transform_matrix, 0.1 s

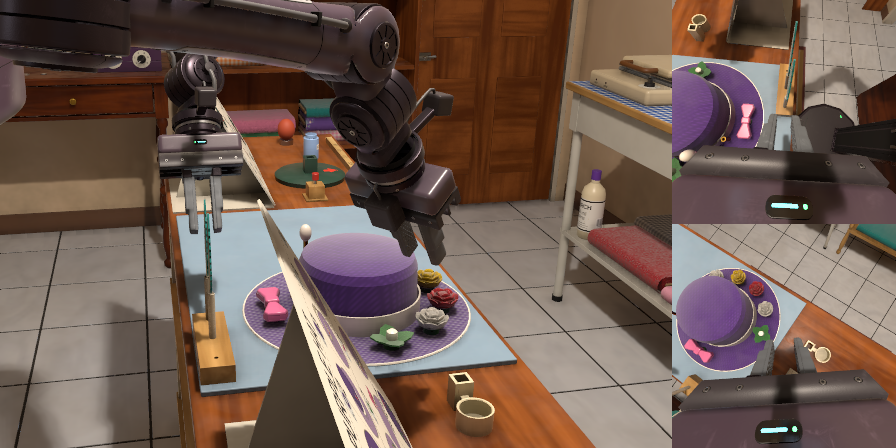R 608 -51 182, 31 39 -87, 79 -61 0, 28. L 335 108 145, 14 -59 -79, -97 -24 0, 20. Base. Camera 517 -929 546, -1 93 -36, 100 2 2
right matrix: 0.532 0.789 0.309 0.608 0.684 -0.615 0.392 -0.051 0.500 0.003 -0.866 0.182; gripper: 0.028
left matrix: 0.187 -0.972 0.143 0.335 -0.770 -0.235 -0.594 0.108 0.611 0.001 -0.792 0.145; gripper: 0.020
base: 0.000 0.000 0.000

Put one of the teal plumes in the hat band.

right matrix: 0.532 0.789 0.309 0.609 0.683 -0.615 0.394 -0.051 0.500 0.002 -0.866 0.182
left matrix: 0.177 -0.974 0.138 0.336 -0.771 -0.224 -0.596 0.099 0.612 -0.001 -0.791 0.142
